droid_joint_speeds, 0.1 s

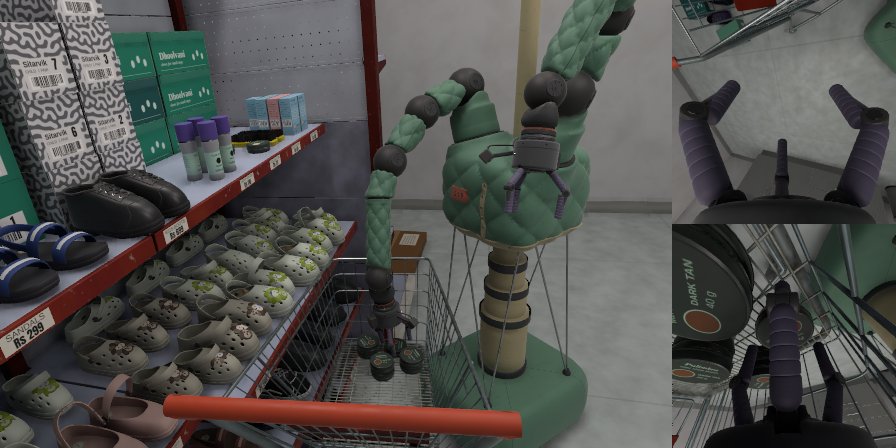R joints 4 106 12 46 -34 26 69, 459 -19 482, -13 10 -99, -64 -77 0, 88. L joints 23 -23 47 114 120 -21 -1, 383 363 1019, 32 16 -93, -41 -86 -29, 102. Torso joints 290. Camera 1086 921 1383, -41 -83 -39, -87 48 -10

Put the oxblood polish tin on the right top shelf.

[0.00, 0.00, 0.00, 0.00, 0.00, 0.00, 0.00, 0.14, 0.00, 0.00, 0.00, 0.00, 0.00, 0.00, 0.00, 0.00, 0.000]
